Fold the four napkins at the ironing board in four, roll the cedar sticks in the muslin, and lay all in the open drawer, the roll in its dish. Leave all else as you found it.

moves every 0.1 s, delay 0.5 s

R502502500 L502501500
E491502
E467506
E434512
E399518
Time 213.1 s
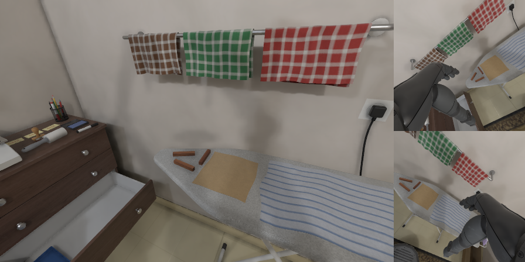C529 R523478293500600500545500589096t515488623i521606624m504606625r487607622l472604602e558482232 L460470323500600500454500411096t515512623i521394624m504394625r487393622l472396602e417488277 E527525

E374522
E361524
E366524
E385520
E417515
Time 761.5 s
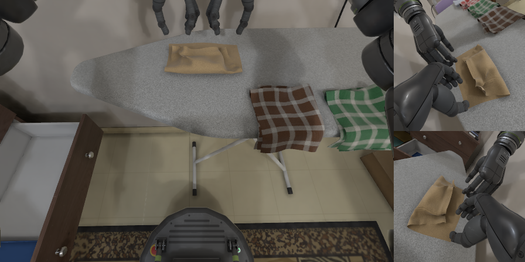C561 R521567365501599489400502508041t515519624i521575626m504576626r488576621l472577609e580540305 L488567365500599490401499490041t515481624i521425626m503425625r487424622l472422609e427531304 E500549

hold
hold
hold
R500501498
hold
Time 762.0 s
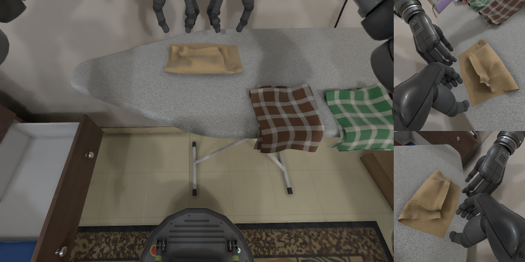C561 R522567368501600500400501508041t515519624i521575626m504576626r488576621l472577609e583540305 L488567368500600500401500490041t515481624i521425626m503425625r487424622l472422609e424530303 E500549

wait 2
R499499496t500507500i500494500m500494500r500496500l500494500 L500499496t500494500i500506500m501504500r500506500l500506500
R499498493 L501498494
R499497490i500494500m500494500r500496500l500494500 L501496490i500506500m500504500r500506500l500506500
R499497489500500501500t500505500i500494500m500494500r500496500l500495500 L501496487t500496500i500506500m500504500r500506500l500506500
R499497487t500504500i500494500m500494500r500496500l500495500 L501495484t500496500i500506500m500504501r500506500l500505500
R499498485t500504500i500494500m500494500r500496500l500495500 L501496484i500506499m500504500r500506500l500505500
R500499485t500504500i500494500m500494500r500496500l501495500 L501497483t500496500i500506500m500505500r500506500l500505500
R500500485t500504500i500494500m500494500r500496500l501495500 L500499483t500496500i500505500m500505500r500506500l500505500
R500501484t500505500i500494500m500494500r500496500l500495500e511498495 L499501482t500496500i500504500m500505500r500506500l500505500
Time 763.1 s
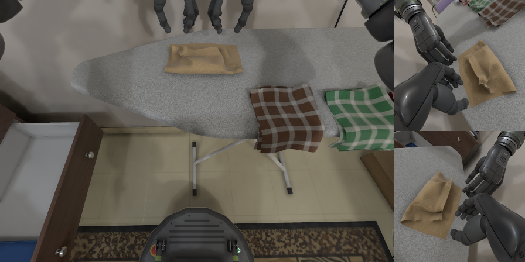C561 R522567366501600500400501508029t515525624i521569626m504570626r488572621l472572609e585540304 L489567366500600500401500490031t515476624i521430626m504429625r487430622l472428609e422530302 E500549

R500502482t500505500m500495500r500496500l500496500 L499503482t500496500i500505500m500505500l500505500
R501504482t500505500r500496500l500496500 L498505482t500496500m500505500l501504500
R501506484t500503499i500497499m500498499r500493500 L497506483t500496500m500505500
R502508488t500504499m500498499 L496508487t500495500m500504500e490501495
R503509490t500501500i499500500m500500499 L496511492500501499500t500497499i500502499m500501499e493502497
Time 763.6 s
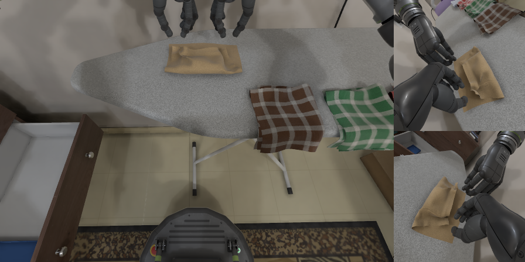C561 R521565360500600500400500508014t515531625i521560626m504561626r488566621l473564609e590541302 L489565358500600500401500490019t515471624i521439626m504435625r487439622l472436609e416528300 E500549

R504512493i500501500m500501500 L495514495t500496499i500503499m500501500e494504498
R504515495 L496517496500500500500t500499500i501500500m500501500e495507499
R503515497 L497516497e497506500
R502514497 L498514498e498505500
R501511498 L499511498i500499500e500504501
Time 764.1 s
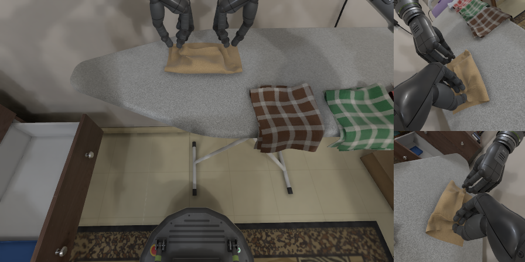C561 R522567352500600501400500508003t515537624i521555625m504555625r488558621l473559609e597542299 L488567350500600500401500490007t515465624i521444626m504443625r487443622l473441609e409529297 E500549

R500507499 L499508499e501502501
R500504499 L500505499
R500503499
L500501499
hold
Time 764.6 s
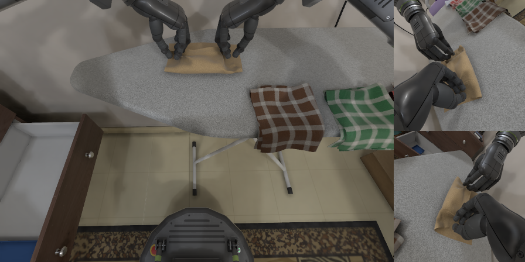C561 R524574350500600500400500508003t515538624i521556625m504556625r488557621l473559609e600546297 L486574349500600500400500490003t515462624i521445625m504444625r487443622l473441609e406531296 E500549

hold
hold
R500501499 L500501499
L500502499
R500502499
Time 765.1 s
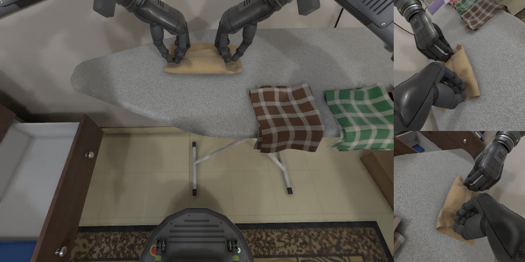C561 R524576350500600500400500508003t515538624i521556625m504556625r488557621l473559609e600547297 L486576349500600500400500490003t515462624i521444625m504444625r487443622l473441609e406532296 E500549

R500502499 L500502499
R500503499 L500502499m499499501
hold
R500502499
Lm500499500
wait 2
R500501498 Lm501499500
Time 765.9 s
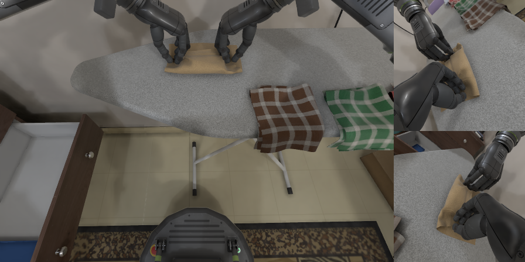C561 R524577350500600500400500508003t515538624i521556625m504556625r488557621l473559609e600547297 L486577349500600500400500490003t515462624i521444625m504444625r487443622l473441609e406533296 E500549

R500502498 L500501499
R500502499 L500502499
R500502499
L500502498
R500502499
R500502499m500500501
R500502497i500501501 L500502498
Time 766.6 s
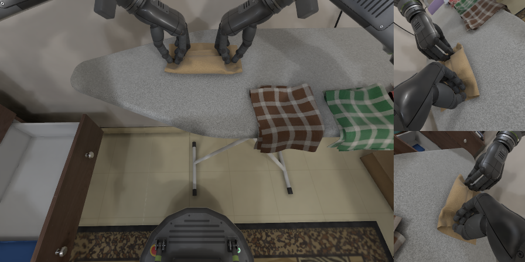C561 R524577350500600500400500508003t515538624i521556625m504556625r488557621l473559609e601548297 L486577349500600500400500490004t515462624i521444625m504444625r487443622l473441609e406533296 E500549

R501502496 L500502496
R502502494 L500501495m499499501
R503502493m501500500 L499501494
R504502491 L499501494
R504502491 L499501493
